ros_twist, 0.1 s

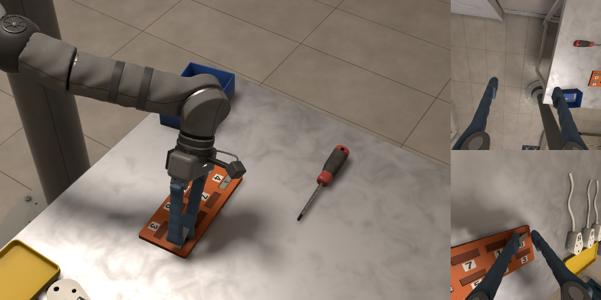R 704 -83 834, 24 -44 -86, 31 -81 50, 25. L 540 501 1102, 0 0 -100, 21 -98 0, 124. Camera 1371 -518 1886, -53 44 -73, 65 76 -2

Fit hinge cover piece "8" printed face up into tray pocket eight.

right_twist: {linear: {x: -0.015, y: 0.036, z: 0.005}, angular: {x: 0.00, y: 0.00, z: 0.00}}
right_gripper: {position: 0.025}
left_twist: {linear: {x: 0.000, y: 0.000, z: 0.000}, angular: {x: 0.00, y: 0.00, z: 0.00}}
left_gripper: {position: 0.124}
